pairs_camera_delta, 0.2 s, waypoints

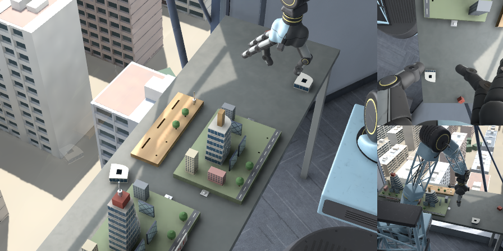R 305 -196 1950, -3 69 73, -89 -35 30, 70, tips 0 -48 176, 30 124 158, 0 46 178, -30 124 157. Base. Camera 1466, 0 -69 -72

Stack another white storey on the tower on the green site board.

position x=+38 y=-1 z=+58 rotation rx=+0.8 ry=+1.0 rz=+0.1 grip=+1 thumb thumb_x=+0 thumb_y=+0 thumb_z=+0 index index_x=+0 index_y=+0 index_z=+0 middle middle_x=+0 middle_y=+0 middle_z=+0 ring ring_x=+0 ring_y=+0 ring_z=+1 | base forward=+0 left=+0 turn_left=+0.0
